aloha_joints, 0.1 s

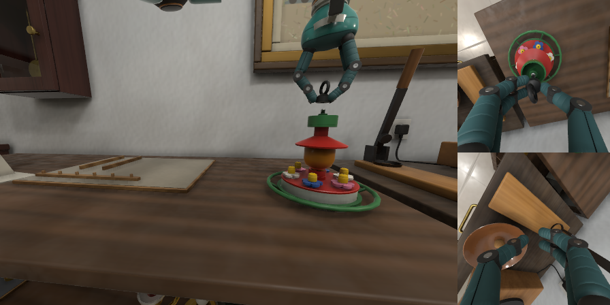R joints 131 66 -100 63 -56 68 134, 694 -243 160, 25 31 -92, 37 85 39, 15, tips 0 -17 145, 12 16 147, -12 16 147. L joints 138 49 -84 79 -67 94 156, 546 54 207, 1 -2 -100, -8 100 -2, 16, tips 0 18 145, 12 -15 146, -12 -15 146. Torso joints 365. Base. Head 31 10. Camera 172 48 144, 84 51 -17, 52 -85 0
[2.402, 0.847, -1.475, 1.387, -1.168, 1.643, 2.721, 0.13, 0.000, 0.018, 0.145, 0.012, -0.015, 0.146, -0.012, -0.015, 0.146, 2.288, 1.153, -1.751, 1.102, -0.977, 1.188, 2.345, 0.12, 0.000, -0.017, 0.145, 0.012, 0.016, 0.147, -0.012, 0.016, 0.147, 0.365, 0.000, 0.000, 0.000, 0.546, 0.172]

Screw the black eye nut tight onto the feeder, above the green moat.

[2.399, 0.854, -1.472, 1.401, -1.170, 1.632, 2.727, 0.01, 0.000, 0.007, 0.141, 0.012, -0.006, 0.144, -0.012, -0.007, 0.144, 2.288, 1.153, -1.751, 1.103, -0.977, 1.188, 2.345, 0.12, 0.000, -0.017, 0.145, 0.012, 0.016, 0.147, -0.012, 0.016, 0.147, 0.365, 0.000, 0.000, 0.000, 0.544, 0.172]
